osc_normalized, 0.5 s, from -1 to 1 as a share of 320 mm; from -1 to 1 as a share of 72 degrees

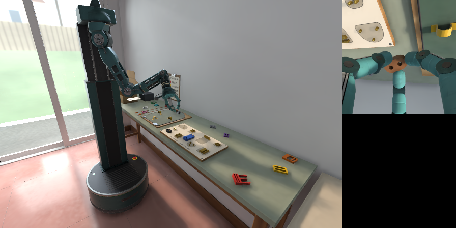R 401 331 111, 26 26 -93, -74 67 -2, 21, tips 0 -19 152, 16 9 152, -16 9 152. Base. Camera 1197 -269 463, -76 54 -36, 58 81 0

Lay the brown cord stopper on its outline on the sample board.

[0.236, -0.176, -0.109, -0.159, 0.201, -0.198, 0.92, 0.000, 0.000, 0.000, 0.000, 0.000, 0.000, 0.000, -0.003, 0.000, 0.000, 0.000, 0.000]
